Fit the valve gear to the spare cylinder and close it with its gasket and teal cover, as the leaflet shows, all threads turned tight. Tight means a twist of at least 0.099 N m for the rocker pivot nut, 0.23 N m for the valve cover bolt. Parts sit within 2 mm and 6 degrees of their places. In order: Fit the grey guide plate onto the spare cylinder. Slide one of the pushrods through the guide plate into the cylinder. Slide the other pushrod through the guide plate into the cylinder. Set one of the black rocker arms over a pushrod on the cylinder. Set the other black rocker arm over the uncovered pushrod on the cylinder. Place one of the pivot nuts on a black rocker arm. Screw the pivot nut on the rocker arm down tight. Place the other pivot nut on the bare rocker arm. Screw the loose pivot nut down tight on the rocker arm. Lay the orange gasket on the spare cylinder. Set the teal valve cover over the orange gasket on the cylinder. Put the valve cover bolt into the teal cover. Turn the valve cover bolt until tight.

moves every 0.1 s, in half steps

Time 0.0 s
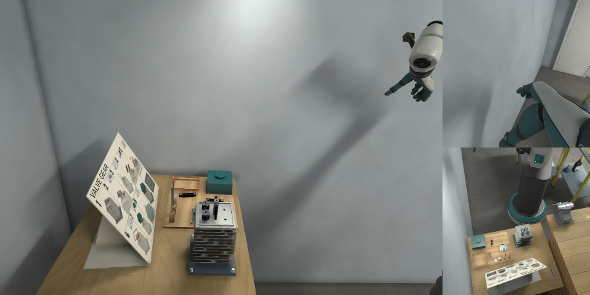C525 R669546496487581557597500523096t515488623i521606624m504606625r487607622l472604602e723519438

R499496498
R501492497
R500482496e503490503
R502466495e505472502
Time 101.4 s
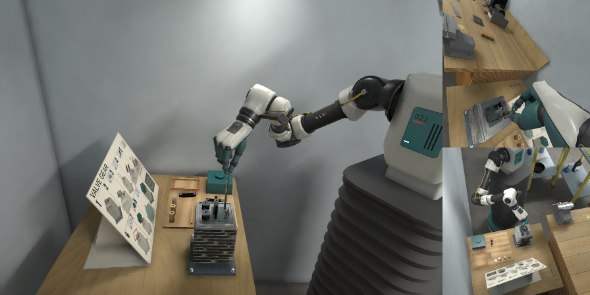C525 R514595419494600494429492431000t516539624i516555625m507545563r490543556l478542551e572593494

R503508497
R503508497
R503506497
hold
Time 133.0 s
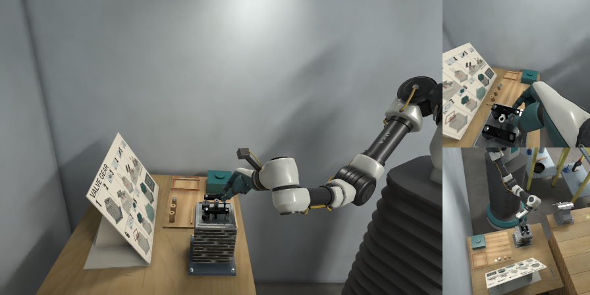C525 R513617419442581500499500600003t515534624i516560625m507545562r490543556l478542550e611603425

R504496500501498504500
R504496499503498501500
R504498499503498501500
hold
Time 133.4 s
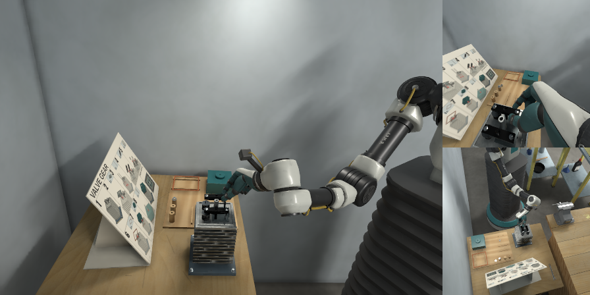C525 R514617419440580500497498600003t515534624i516560625m507545562r490543556l478542550e612604425

R503496501501498504500
hold
R504496500501498504500
hold
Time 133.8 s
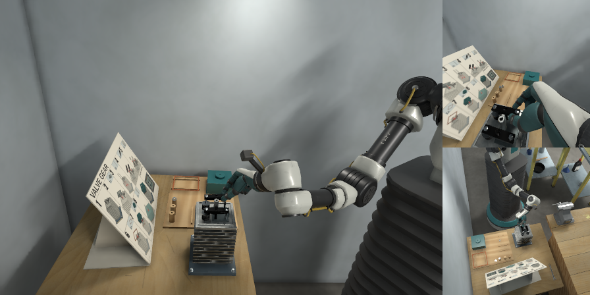C525 R514617419439579500496497600003t515534624i516560625m507545562r490543556l478542550e613605425

R504496499501498502500t502514496m500500501
R502496499503498501500
R502498499503498501500
R504498499501498504500
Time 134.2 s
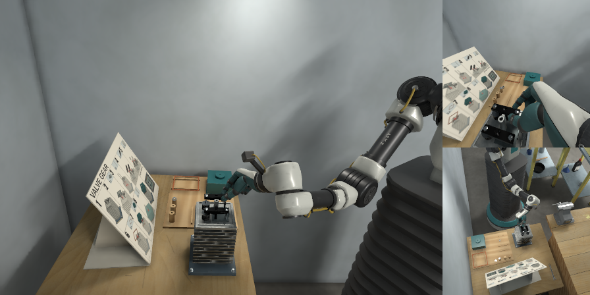C525 R513617419438579500495496600003t515534625i516560625m507545563r490543556l478542550e613605426

hold
R504498500501498502500
hold
R502500499
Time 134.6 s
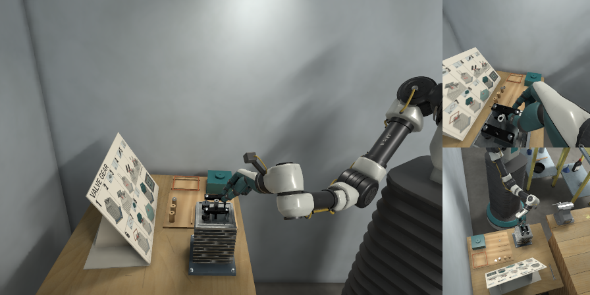C525 R514617419437578500494495600003t515534625i516560625m507545563r490543556l478542550e614606426

R502500499
R502502499
R504504499
R504504499
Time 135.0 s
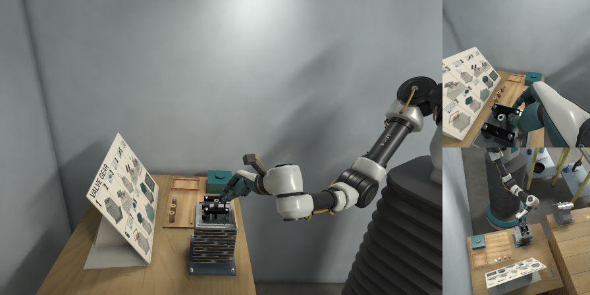C525 R514618419437578500494495600003t515534625i516560625m507545563r490543556l478542550e615606426

R504504500
R503504501
R502506499
R502504499
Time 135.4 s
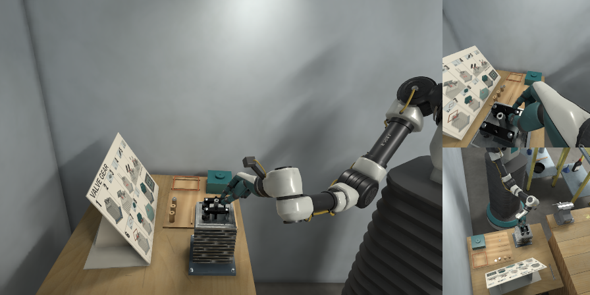C525 R513620419437578500494496600003t515534625i516560625m507545563r490543556l478542550e615607426

R504502499
hold
hold
hold
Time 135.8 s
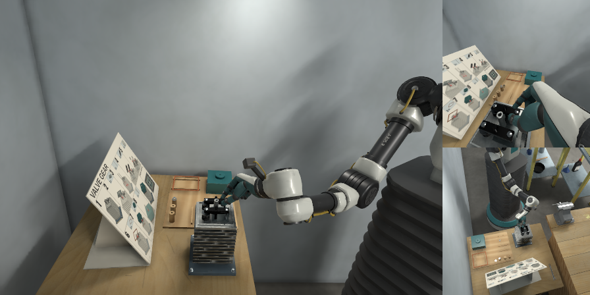C525 R514621419437578500494495600003t516534625i516560625m507545563r490543556l478542550e615607426

hold
Rt501511497i502489497
Rt500504499i500496499
Rt500499500i500501500
Rt500497500i500503500
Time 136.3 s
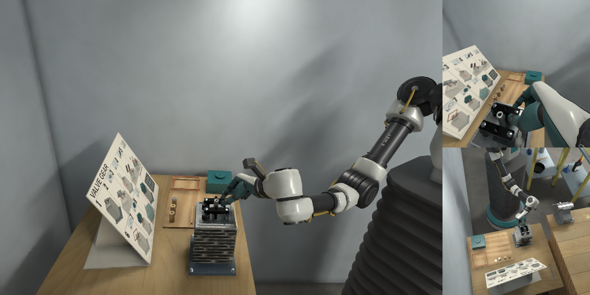C525 R514621419437578500494495600005t516533625i515561626m507545563r490543556l478542550e615607426

Rt500495500i500505500
Rt499494500i499505500m500498503r500498504l500498504
Rt499496500i499503500m500499504l501497504
Rm500499507r500498507l500499504
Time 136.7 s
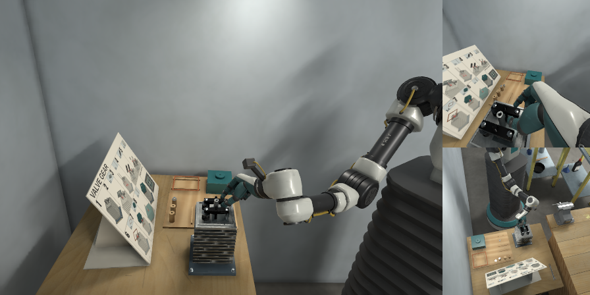C525 R514621419437578500494495600013t515527625i515566626m507544565r490542559l478540553e615607426

Rt500501500i500499500r500499504l500500502
Rt500501500m500500503r500500504l500500502
Rm500500502r500500502
Rm499500502r500500502l501500502
Rr500500502
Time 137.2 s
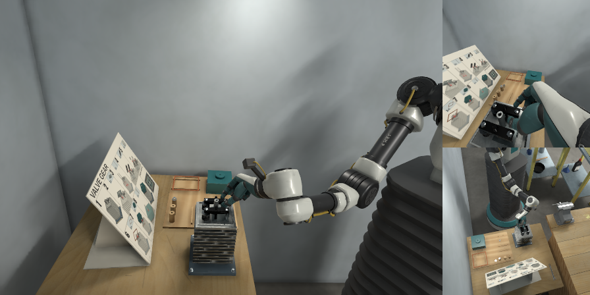C525 R514621419437578500494495600011t515528625i515566626m506543571r490541564l478540557e615607426

R503494501m500500502l500500502
R506482500m500500502r500499501
R511466500m500500502l500500501
R513454501502498499500
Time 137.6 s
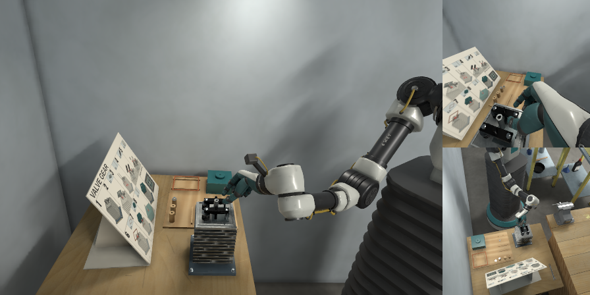C525 R515617419437578500494495600011t515528625i515566626m506543574r490540566l478540559e615607426

R515452505502494499500t500499500i500501500
R511464513506486498500l501499501
R506480521509476495500
R502494527511470494500
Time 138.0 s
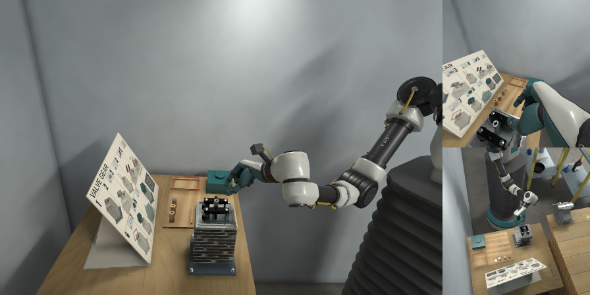C525 R516611422440580495481491598013t515527625i515567626m506543574r490540566l479539559e616608429

R498500529512468493500
R498504529512466491500
R498504529512466491500
R498508529512466493500
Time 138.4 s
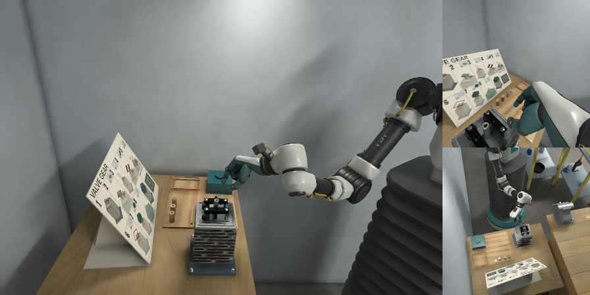C525 R515613428447584488456485589013t515527625i515567626m506543574r490540566l479539560e618612440

R496514529512466493500
R496520529512466493500
R498526529512466493500
R498530529512466493500
